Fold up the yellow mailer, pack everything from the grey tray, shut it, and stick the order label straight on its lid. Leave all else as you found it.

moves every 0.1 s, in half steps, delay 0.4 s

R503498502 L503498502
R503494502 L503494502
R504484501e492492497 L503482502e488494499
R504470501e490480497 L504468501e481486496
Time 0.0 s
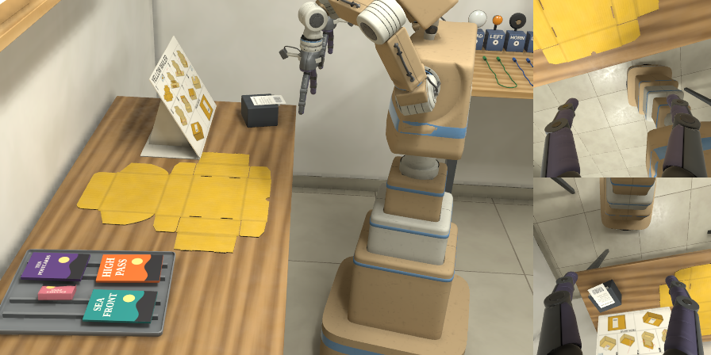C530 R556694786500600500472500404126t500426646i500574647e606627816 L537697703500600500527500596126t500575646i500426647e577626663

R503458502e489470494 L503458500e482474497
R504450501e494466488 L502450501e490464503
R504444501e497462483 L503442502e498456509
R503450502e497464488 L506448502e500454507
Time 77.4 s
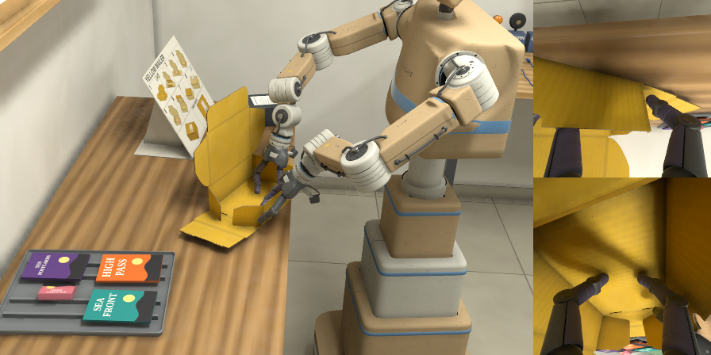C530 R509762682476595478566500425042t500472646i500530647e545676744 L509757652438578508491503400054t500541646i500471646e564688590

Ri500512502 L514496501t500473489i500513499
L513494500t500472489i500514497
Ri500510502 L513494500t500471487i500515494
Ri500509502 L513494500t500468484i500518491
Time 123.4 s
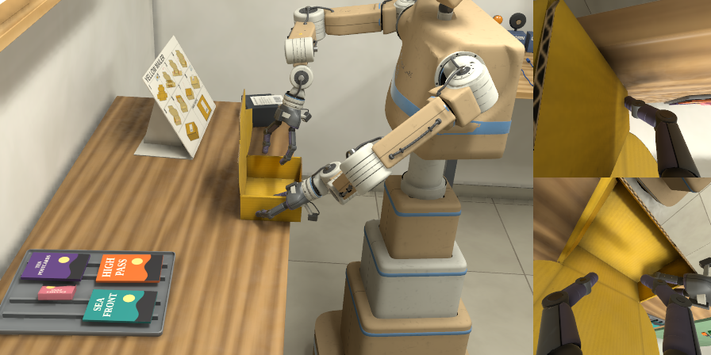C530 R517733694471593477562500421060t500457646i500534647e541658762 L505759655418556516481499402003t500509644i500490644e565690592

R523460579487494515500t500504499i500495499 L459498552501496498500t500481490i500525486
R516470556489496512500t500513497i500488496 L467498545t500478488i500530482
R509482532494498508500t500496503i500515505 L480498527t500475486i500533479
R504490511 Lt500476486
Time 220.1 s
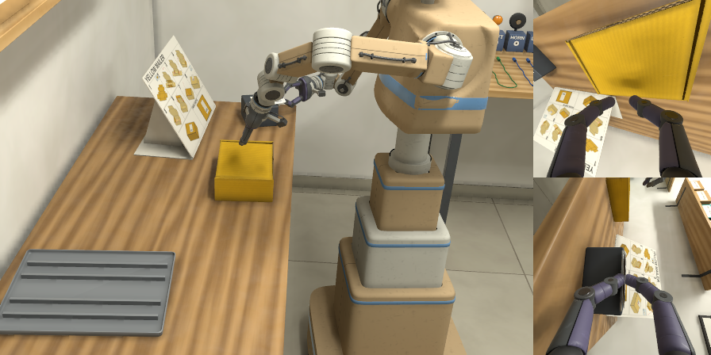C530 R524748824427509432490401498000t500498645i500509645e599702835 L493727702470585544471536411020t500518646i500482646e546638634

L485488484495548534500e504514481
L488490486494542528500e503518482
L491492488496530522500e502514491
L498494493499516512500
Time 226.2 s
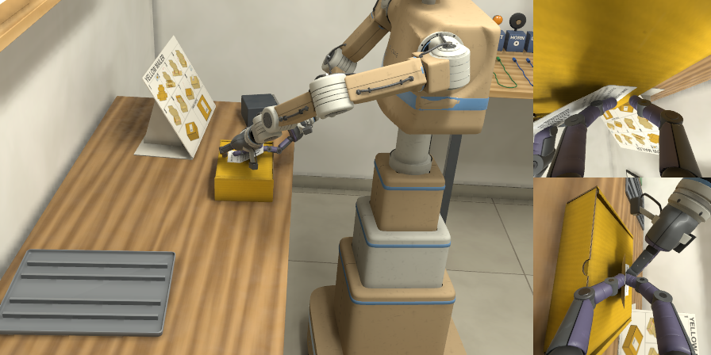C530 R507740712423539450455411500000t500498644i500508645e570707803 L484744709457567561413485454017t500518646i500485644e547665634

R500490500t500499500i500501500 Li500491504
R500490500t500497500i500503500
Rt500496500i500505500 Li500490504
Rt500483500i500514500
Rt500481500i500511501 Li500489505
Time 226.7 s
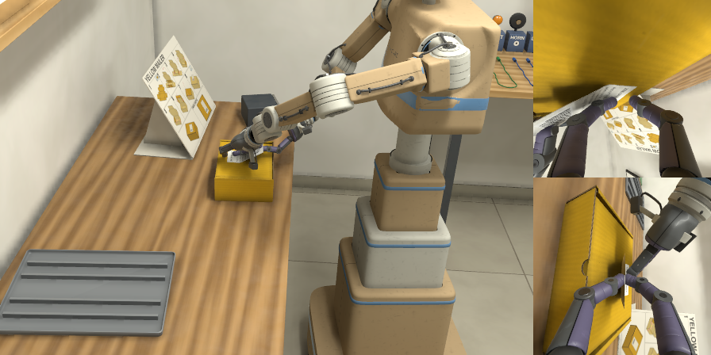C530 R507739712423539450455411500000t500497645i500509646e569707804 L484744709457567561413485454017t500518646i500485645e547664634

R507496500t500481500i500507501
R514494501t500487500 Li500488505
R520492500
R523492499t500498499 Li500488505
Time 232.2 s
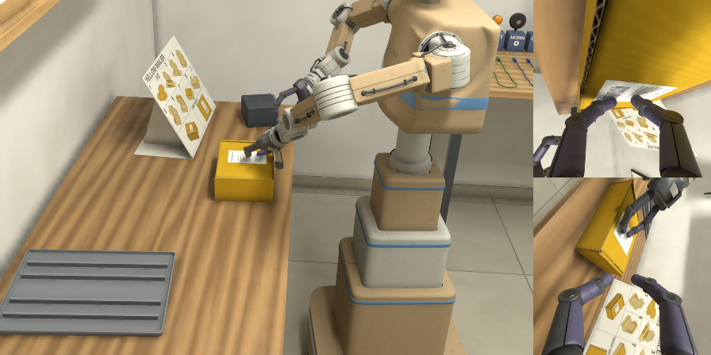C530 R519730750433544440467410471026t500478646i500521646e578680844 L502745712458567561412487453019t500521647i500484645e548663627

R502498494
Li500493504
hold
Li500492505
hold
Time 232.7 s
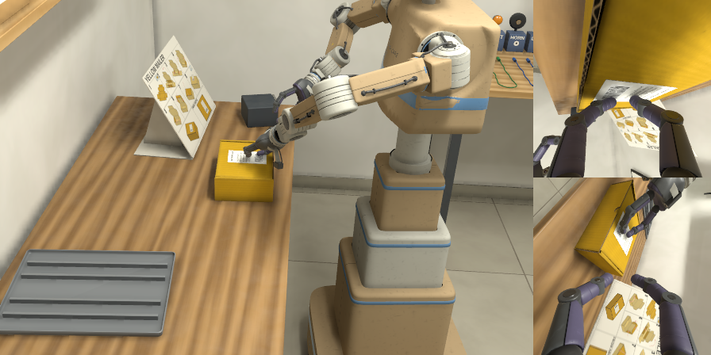C530 R519730749433544440467410471026t500478646i500521646e578680844 L502745712458567561412488453018t500519646i500484645e548663627

L502500494t500512500i500478504
L502476494t500515500i500471503
L504454481i500469501
L502438454501496498500i500486498e509450454
L501440424504494495500i500504498e519450437
L502452407506494495500i500510498e533458422
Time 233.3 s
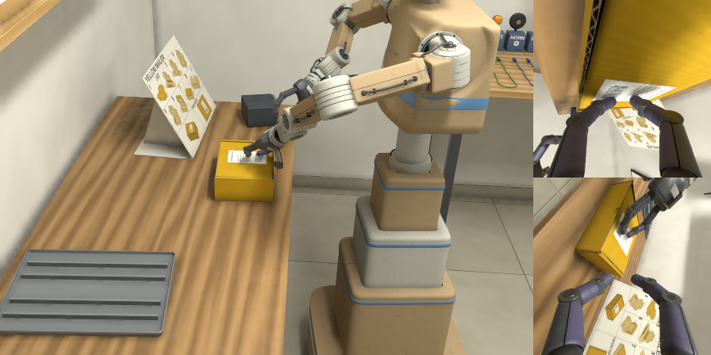C530 R519730749433544440467410471026t500478646i500521646e578680844 L501744711458568560413487453022t500521646i500482647e548663627

L499460400506494495500i500509499
L499462397506494495500e549480420
L499460397508494493500e556488424
L501462401506494492500e557492433
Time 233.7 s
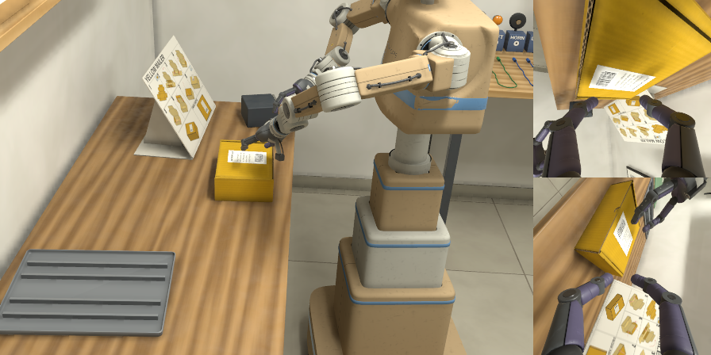C530 R519730749433544440467410471026t500478646i500521646e578681844 L501734702457568559414489451060t500534646i500458648e550654617

L499466410505494494500i500501500e548486448
L500476430504496495500
L499482457502498497500
L500490483
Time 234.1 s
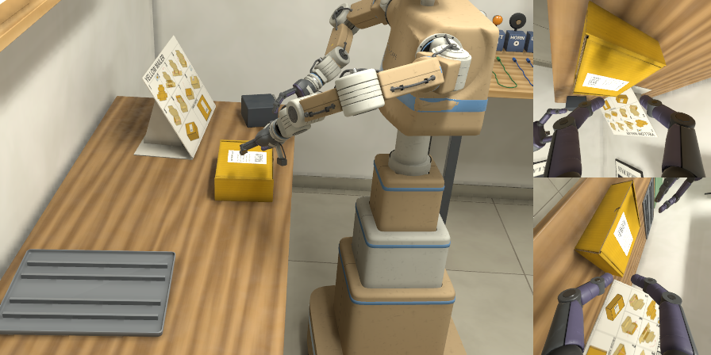C530 R519730749433544440467410471026t500478646i500521646e578681844 L501726681457567561416495446051t500534646i500466647e561649600

hold
hold
hold
hold
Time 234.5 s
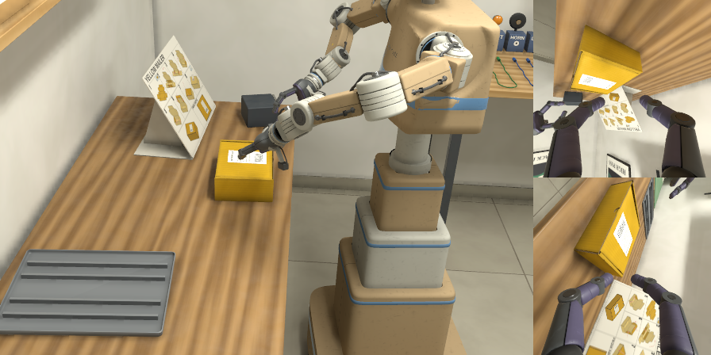C530 R519730749433544440467410471026t500478646i500521646e578680844 L500720665458567561418500443051t500534646i500467647e569646591

hold
L503498502
hold
hold
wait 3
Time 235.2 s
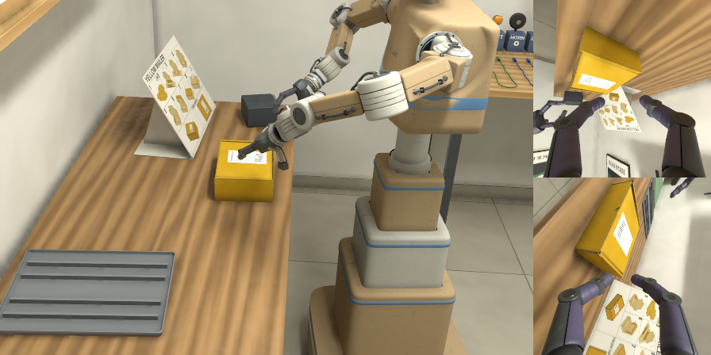C530 R519730749433544440467410471026t500478646i500521646e578680844 L500720665458567561418500443051t500534646i500467647e569646591

hold
hold
hold
hold
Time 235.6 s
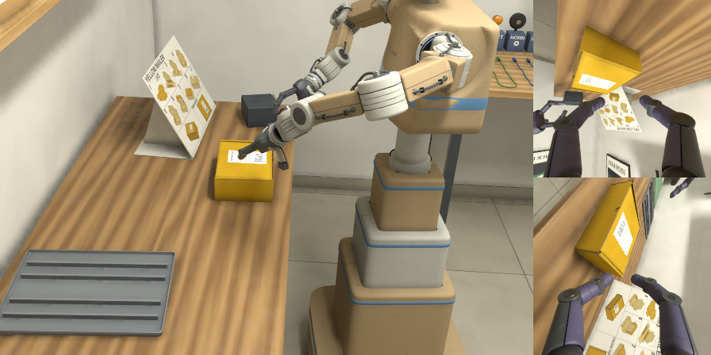C530 R519730749433544440467410471026t500478646i500521646e578680844 L500720665458567561418500443051t500534646i500467647e569646591

hold
hold
hold
hold
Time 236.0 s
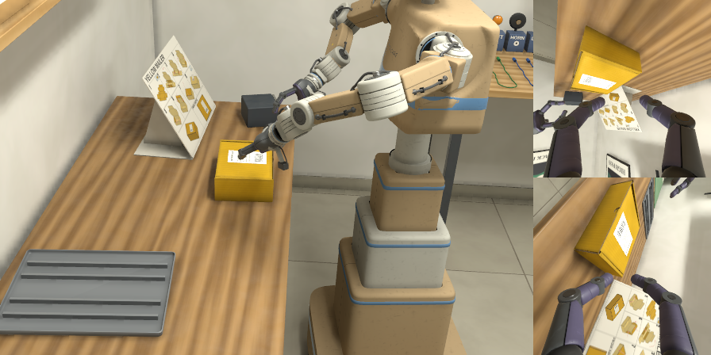C530 R519730749433544440467410471026t500478646i500521646e578680844 L500720665458567561418500443051t500534646i500467647e569646591

done
